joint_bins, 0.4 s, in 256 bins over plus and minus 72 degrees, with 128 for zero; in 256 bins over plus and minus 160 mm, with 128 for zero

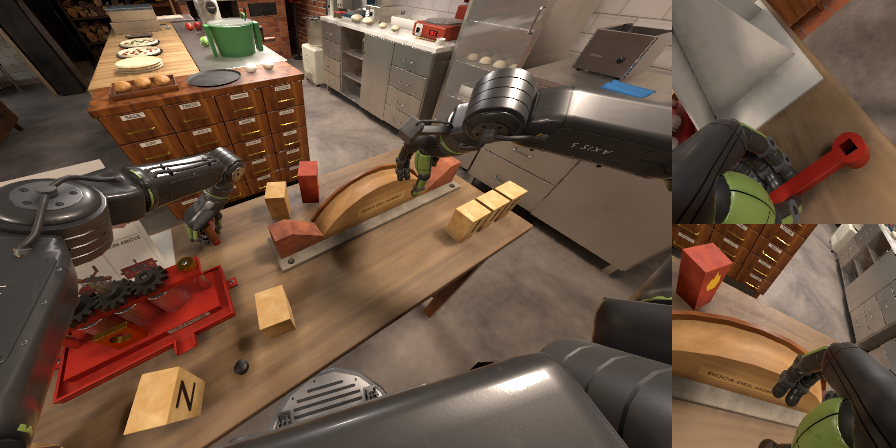R joints 123 70 -107 126 -104 74 -121, 440 -267 1007, 0 0 -100, 100 0 0, 38, tips 15 20 125, 24 73 125, 7 73 125, -10 40 66, -22 39 59. L joints 92 13 -118 53 88 -100 146, 574 229 817, 1 0 -100, 31 -95 1, 11, tips 16 -38 123, 22 -64 125, 4 -63 123, -13 -71 122, -27 -73 109. Torso joints 352. Base. Camera 99 -20 1318, 64 -15 -76, -23 -97 0

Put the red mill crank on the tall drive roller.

128 128 128 128 128 128 128 100 128 128 128 128 128 128 128 128 128 128 128 128 128 128 128 130 129 129 129 128 126 128 0 128 128 128 128 128 128 128 128 128 128 128 128 128 128 128 128 128 128 128
